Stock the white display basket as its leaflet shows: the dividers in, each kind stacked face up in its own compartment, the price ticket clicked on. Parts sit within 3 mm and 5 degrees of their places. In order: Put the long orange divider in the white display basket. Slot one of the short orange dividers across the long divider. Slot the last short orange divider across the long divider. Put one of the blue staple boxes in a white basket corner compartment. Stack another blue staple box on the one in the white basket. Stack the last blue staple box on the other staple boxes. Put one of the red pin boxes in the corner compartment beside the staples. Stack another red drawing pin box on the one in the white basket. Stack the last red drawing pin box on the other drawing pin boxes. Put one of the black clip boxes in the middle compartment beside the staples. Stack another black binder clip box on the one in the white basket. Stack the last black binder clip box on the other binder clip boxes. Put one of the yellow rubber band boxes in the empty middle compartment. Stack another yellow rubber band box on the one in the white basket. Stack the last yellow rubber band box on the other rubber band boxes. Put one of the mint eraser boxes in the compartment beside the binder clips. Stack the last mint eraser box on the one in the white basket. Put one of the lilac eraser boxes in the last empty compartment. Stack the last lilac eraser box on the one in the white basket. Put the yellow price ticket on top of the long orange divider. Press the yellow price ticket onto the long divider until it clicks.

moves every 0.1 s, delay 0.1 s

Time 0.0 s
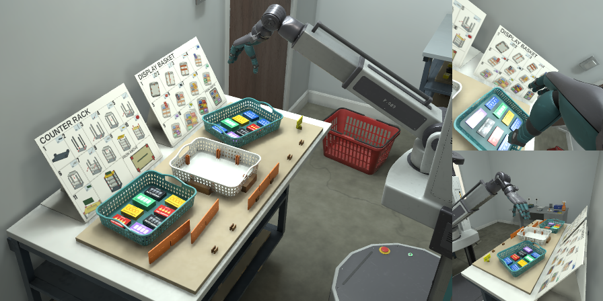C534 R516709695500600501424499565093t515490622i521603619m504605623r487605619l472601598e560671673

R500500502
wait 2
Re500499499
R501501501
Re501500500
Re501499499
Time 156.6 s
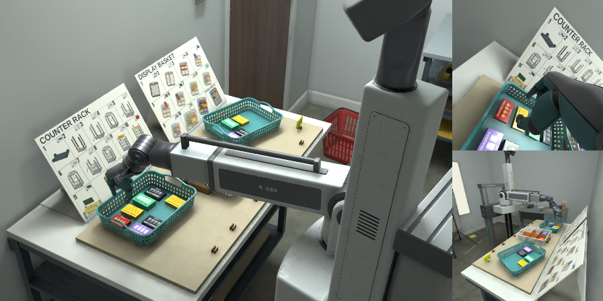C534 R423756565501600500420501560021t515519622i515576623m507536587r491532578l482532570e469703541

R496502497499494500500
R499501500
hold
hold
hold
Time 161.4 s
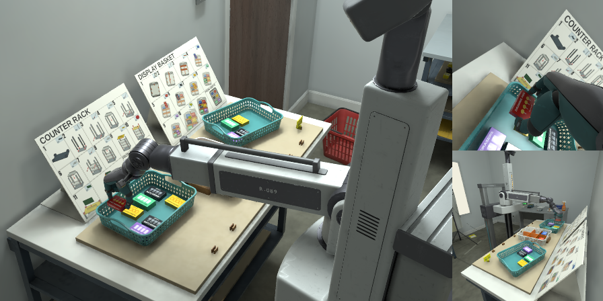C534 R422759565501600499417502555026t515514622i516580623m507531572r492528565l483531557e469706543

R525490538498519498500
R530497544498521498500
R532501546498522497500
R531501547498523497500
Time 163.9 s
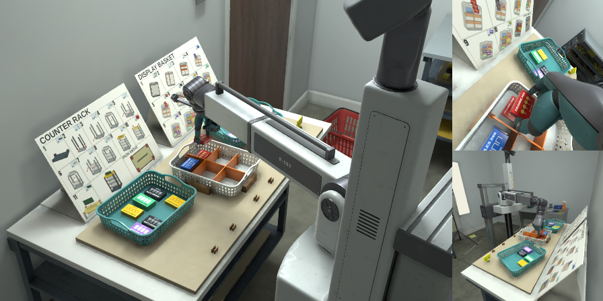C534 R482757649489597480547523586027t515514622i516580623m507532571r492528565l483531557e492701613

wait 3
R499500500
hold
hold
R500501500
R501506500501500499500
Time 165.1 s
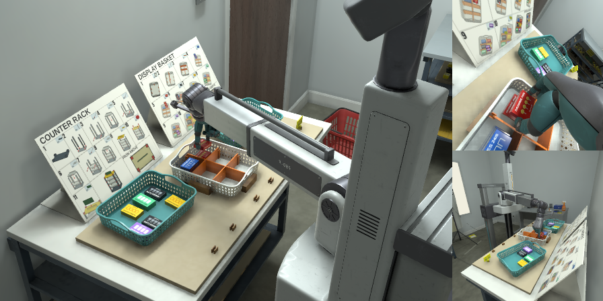C534 R482763648490598482548521585027t515514622i516580623m507532571r492528565l483531557e491706612

R501514500t502515498i500483499m500501499r500501498
hold
hold
hold
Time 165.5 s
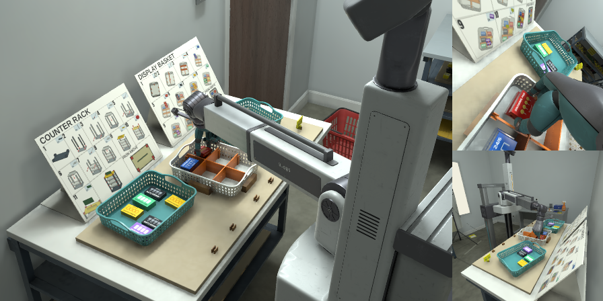C534 R483769648490598482548521585027t516514622i514580623m507533570r492529564l483531557e492711611

R500501501t501508499i501492500r500500499
Rt500501500i501500500r500499500
R500501500t499500500i500501500r500499500
R500501500t500499500r499500500
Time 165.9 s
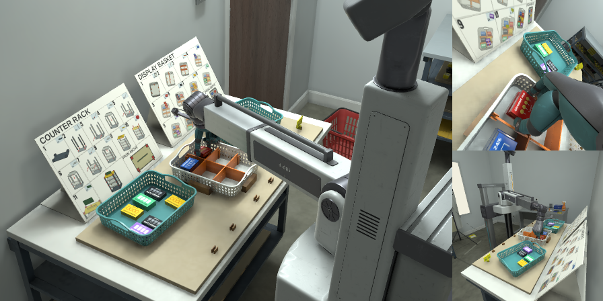C534 R483769648490598482548521585029t516513622i515581623m507533570r492528565l483531557e492712612

Ri499500500r500501500
R500501501i500499500
Rr500500499
R500501500
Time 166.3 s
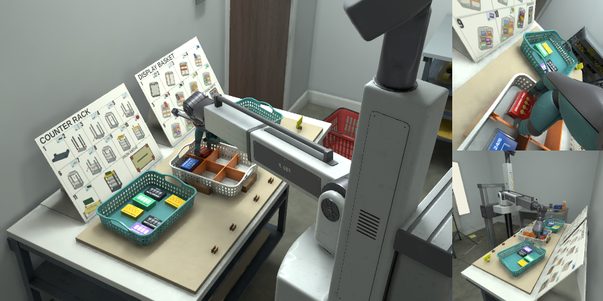C534 R483769648490598482548521585031t516511622i514582623m507533570r493529565l483531557e492712611

hold
hold
Rt499501500
R500499501
hold
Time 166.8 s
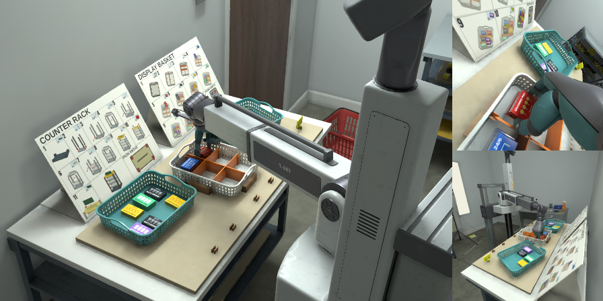C534 R483769648490598482548521585031t516511622i514582623m507533570r492529565l483531557e492712611

R500499501
Rt500502499
hold
hold
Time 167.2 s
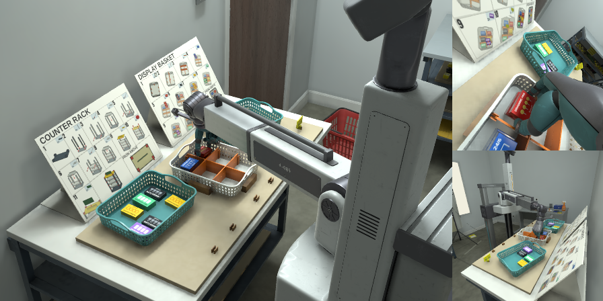C534 R483769649490598482548521585030t515512622i514582623m507533570r492529565l483531557e492712612

Rt500499500i501500500
Ri500501500
Rt500498500
Rm500500501r500500501
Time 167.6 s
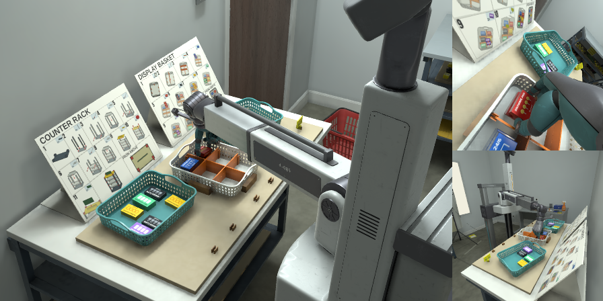C534 R483769649490598482548521585031t515512622i515583623m507533570r492529565l483531557e492712612

Rt500498500i500501500m500501508r500500504l499501504
Rm500502509r499502509l500500505
Ri501502500l500501509
Ri500501500m500503505r499502508l500501507
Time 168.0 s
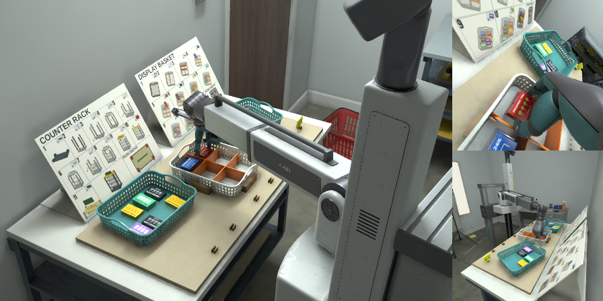C534 R483769649490598482548521585034t515510622i515584623m507533576r492529569l482531560e492712612

Ri500501500m500501503l499501507
R500498500m500501506l500500502
R500493500m499501505l500501502
R499486501m499501505r500500501l500500502
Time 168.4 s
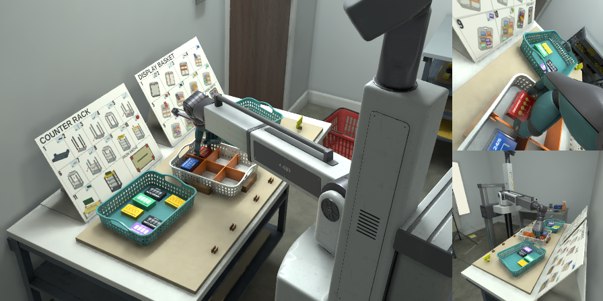C534 R483769648490598482548521585036t515509622i515585623m507535582r491531577l482532568e492711612

R499474501
R499466498500497499500
R496468489501489499500l500500501
R492477479501479500500
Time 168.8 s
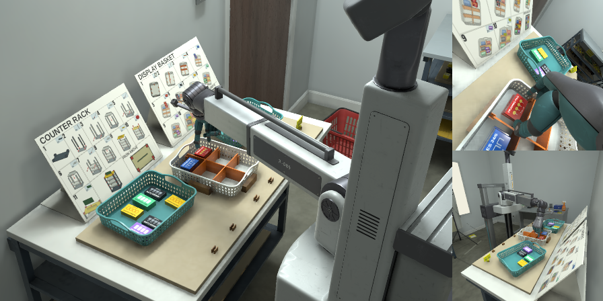C534 R482758648490598482547520586036t515509622i515585623m506536586r491531578l482532570e492703611

R488487468502468500500
R485496460503460500500
R485500457503457500500
R485501457503457501500
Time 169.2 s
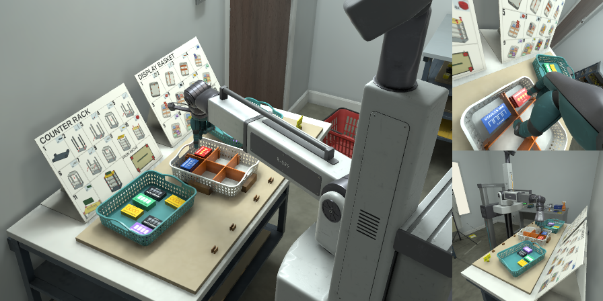C534 R478752635499599483505517598036t515509622i515585623m506536586r491531579l482532570e496697596

R484501456502457502500
R484501456502456502500
R485501456502456503500
R485501456501456503500
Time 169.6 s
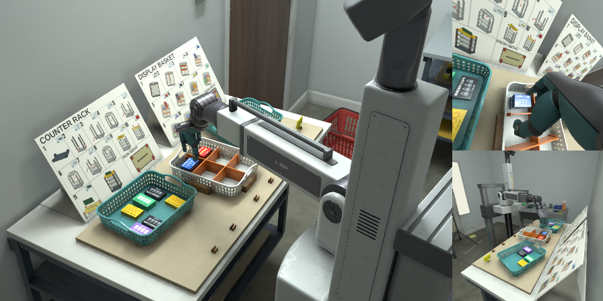C534 R471752616508599490444512582036t515509622i515585623m506536586r491531579l482532570e502698581

R485501457500456503500
R485502457500456504500
R486502457499456504500
R486501457498456504500
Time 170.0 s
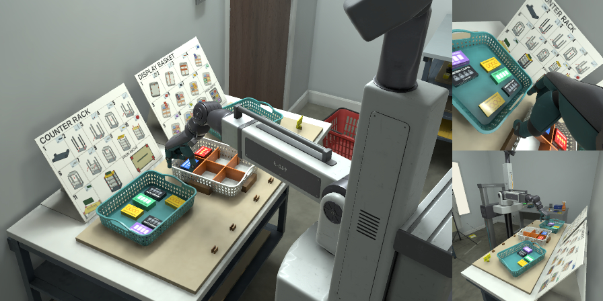C534 R465752597508600499405508530036t515509622i515585623m506536586r491531579l482532570e504699574

R485501457498456504500
R485501457498456503500
R485502458497457503500
R486503460496459503500
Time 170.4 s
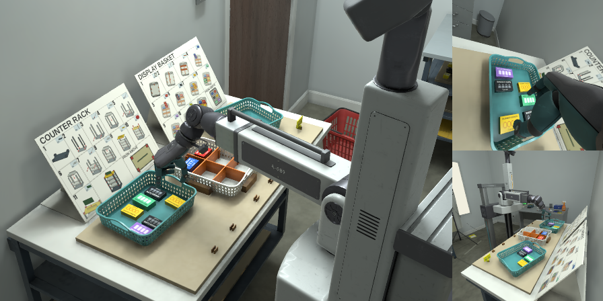C534 R459753581504600502404504473036t515509622i515585623m506536586r491531579l482532570e499700572

R488506466496464502500
R490508473497471501500
R493508482497481500500
R496506490498489500500
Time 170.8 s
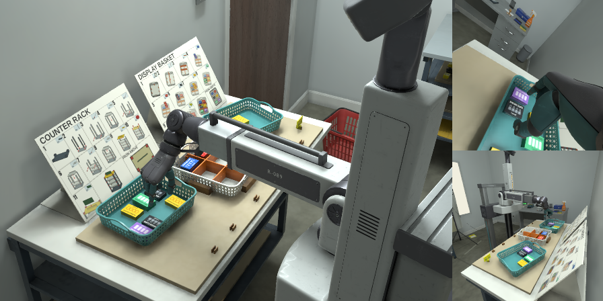C534 R453755563499600501437500422036t515509622i515585623m506536587r491531579l482532570e486703570

R499503497499495500500
R500501500
hold
R499501501499500500500
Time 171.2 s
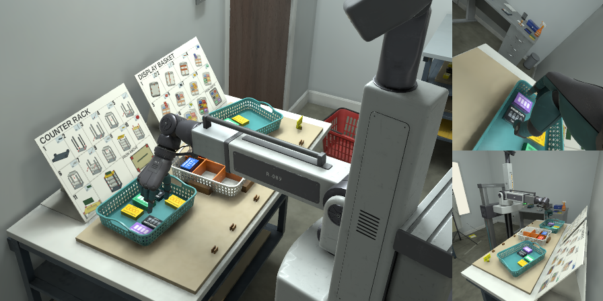C534 R452756560499600499446499416036t515509622i515585623m506536587r491531579l482532570e483705570

hold
R500500501
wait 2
R500505501t500501500i500498500
R500510501t500504500i500495500
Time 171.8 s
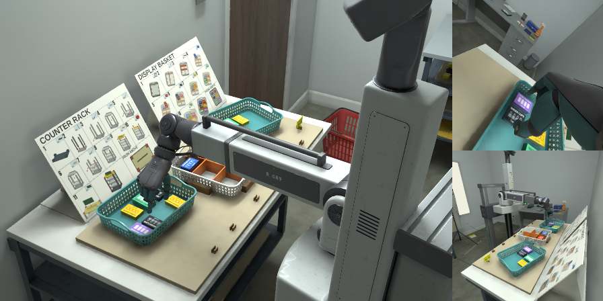C534 R452757560499600498446498416036t515509622i515585623m506536587r491531579l482532570e483705570

R500514501t500508500i500495500
R501517502t500509500i500494500
R501518502t500501500i500495500r500500499
R500518501t500503500i500491500m500499497r500499497l501500498
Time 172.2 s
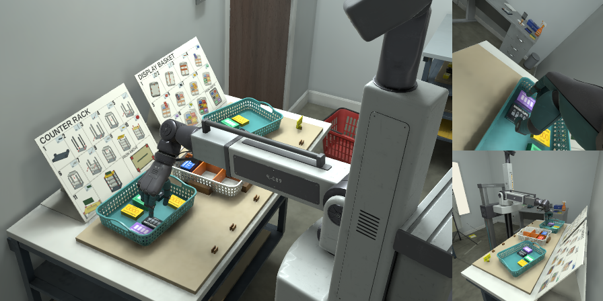C534 R452761560499600498446498416029t516515622i515580623m506536587r491531579l482532570e483710570

R500518501t500496500i500498500m501500500r500500499l500501501
R500518501t499500500m500500501
R500518501t500502500
R500517501t500503500
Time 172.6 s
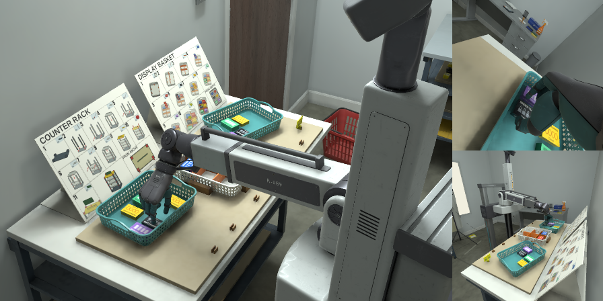C534 R452770560499600498446498416025t515515622i515575623m506536586r491531578l482532570e483717571

R501514501t500501500i500498500
R500510501t500506499i500492499m500499497r500499498l501499499
R500506501t500507499m500498496r500499496l501499497
Rt500500501i500503500m500500501r500501500l501500501
